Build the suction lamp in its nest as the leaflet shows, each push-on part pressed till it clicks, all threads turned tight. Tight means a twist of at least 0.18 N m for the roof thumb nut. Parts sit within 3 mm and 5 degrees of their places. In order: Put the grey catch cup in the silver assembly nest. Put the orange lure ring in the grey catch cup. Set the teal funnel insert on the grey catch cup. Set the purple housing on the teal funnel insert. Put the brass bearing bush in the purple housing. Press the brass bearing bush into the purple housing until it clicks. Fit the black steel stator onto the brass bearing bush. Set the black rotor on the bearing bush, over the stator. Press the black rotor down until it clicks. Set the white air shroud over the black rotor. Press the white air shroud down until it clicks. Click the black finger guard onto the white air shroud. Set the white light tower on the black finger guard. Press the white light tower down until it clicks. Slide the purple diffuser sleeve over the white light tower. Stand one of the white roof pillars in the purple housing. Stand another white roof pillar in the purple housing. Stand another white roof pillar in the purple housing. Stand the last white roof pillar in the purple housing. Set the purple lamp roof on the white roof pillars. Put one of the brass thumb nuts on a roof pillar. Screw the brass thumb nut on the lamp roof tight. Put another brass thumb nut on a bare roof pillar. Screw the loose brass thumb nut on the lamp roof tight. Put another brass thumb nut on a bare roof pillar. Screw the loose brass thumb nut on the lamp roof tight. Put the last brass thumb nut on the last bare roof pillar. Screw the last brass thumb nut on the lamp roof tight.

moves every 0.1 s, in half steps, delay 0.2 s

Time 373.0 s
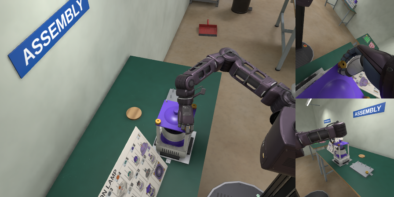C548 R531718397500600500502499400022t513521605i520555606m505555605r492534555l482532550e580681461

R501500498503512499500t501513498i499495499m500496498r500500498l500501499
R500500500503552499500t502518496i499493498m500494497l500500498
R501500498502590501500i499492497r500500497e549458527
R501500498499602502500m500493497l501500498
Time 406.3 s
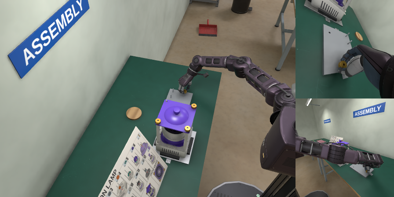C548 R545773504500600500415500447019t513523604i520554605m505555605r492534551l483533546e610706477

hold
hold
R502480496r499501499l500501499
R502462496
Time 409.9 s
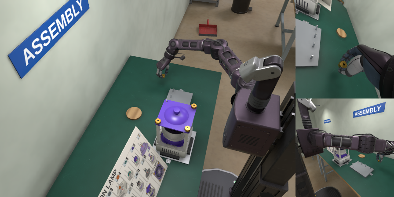C548 R513757522500600500419500441019t512524604i520554605m505556605r492536547l482535543e585698504

R500444412500470500500t501513496i499494498m500492497
R500444411498470499500t501514496e501478498
R500442411498470499500e494476499
R499444410500470500500e490476497
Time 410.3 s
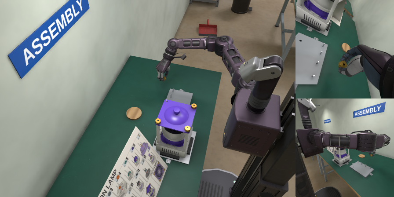C548 R513746504500600501434501425018t512524604i520554605m506555605r492536547l482535543e589694505

R499444410500470500500t502514496
R500444412498470499500
R500444412498470499500
R500444412498472499500
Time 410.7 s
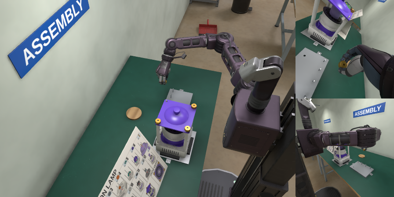C548 R513734485500600501452501412018t512524604i520554605m506555605r492536547l482535543e587688504

R500444412498472499500
R499444410499470502500
R500446411500470500500e455460482
R500448411498470499500e454450477
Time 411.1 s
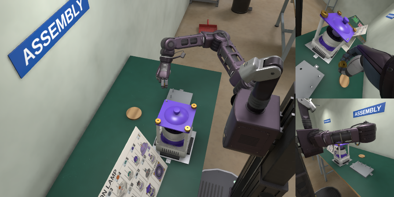C548 R513721466500600500473500404018t512524604i520554605m506555605r492536547l482535543e580684502

R500458415498472499500e455460475
R500470424500474500500
R500492446500482500500t502512497i499495499m499493497
R500510469500490500500t502509498i499497499m499494498
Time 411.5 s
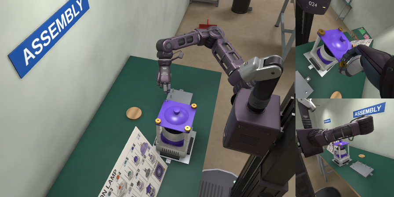C548 R512711448500600500495500400018t512524604i520554605m506555605r492536547l482535543e570675498

R500512487
Ri499496499
Rm500495498
hold
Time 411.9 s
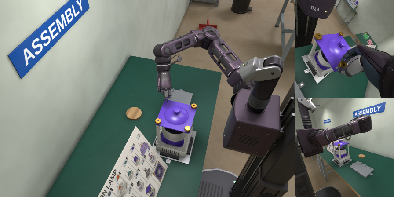C548 R512711440500600501504501400019t513523604i520554605m505555605r492536547l482535543e565674495

hold
R502506496
R500514496
R500518496t500510497
